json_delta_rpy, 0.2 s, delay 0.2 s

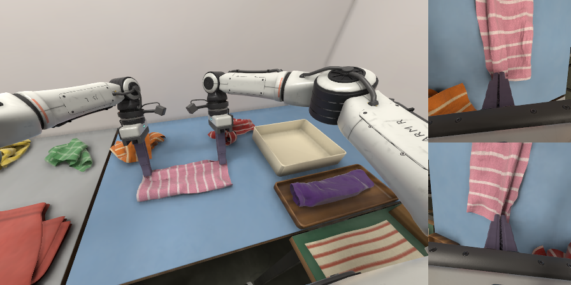R 499 -145 24, -38 1 -93, 93 -2 -38, 2. L 515 109 24, -37 1 -93, -93 1 37, 2. Base. Head -15 42. Camera 151 -22 439, 72 -19 -67, -26 -97 0

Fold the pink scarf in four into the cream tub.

{"right": {"position": {"x": -4.1, "y": 0.7, "z": -0.9}, "rotation": {"roll": 0.4, "pitch": -5.9, "yaw": -0.1}, "grip": 0.03}, "left": {"position": {"x": -4.0, "y": 0.4, "z": -0.3}, "rotation": {"roll": -0.3, "pitch": -5.9, "yaw": -0.5}, "grip": 0.03}}
